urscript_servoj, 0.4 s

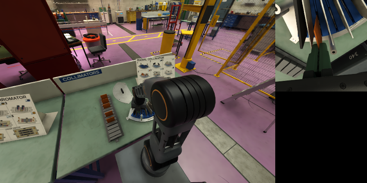R joints 9 -1 138 0 43 28, 343 -47 113, 0 -1 -100, -59 -81 0, 1. Torso joints 494. Base. Camera 13 130 675, 63 -32 -71, -45 -89 0
servoj([0.1594, -0.0243, 2.4115, -0.0086, 0.7521, 0.4820])
rq_move(253)
set_torso([0.494])
set_base([0.000, 0.000, 0.0000])

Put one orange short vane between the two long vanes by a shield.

servoj([0.1575, -0.0037, 2.4239, -0.0109, 0.7156, 0.4857])
rq_move(255)
set_base([0.000, 0.000, 0.0002])
